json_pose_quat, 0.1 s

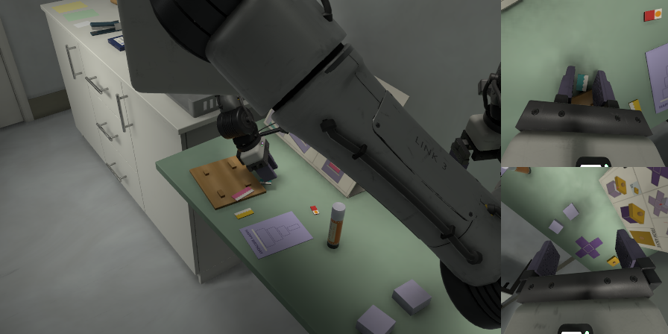R 445 -11 342, 3 15 -99, 99 16 5, 94. L 86 343 39, 51 -3 -86, -5 -100 0, 32. Base. Camera 82 -643 825, -4 79 -62, 100 5 0
{"right": {"position": [0.445, -0.011, 0.342], "rotation": [0.038, -0.645, -0.760, -0.065], "gripper": 0.094}, "left": {"position": [0.086, 0.343, 0.039], "rotation": [0.008, 0.964, -0.022, 0.267], "gripper": 0.032}, "base": [0.000, 0.000, 0.000]}

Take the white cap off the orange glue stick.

{"left": {"position": [0.086, 0.341, 0.028], "rotation": [0.009, 0.963, -0.021, 0.267]}}
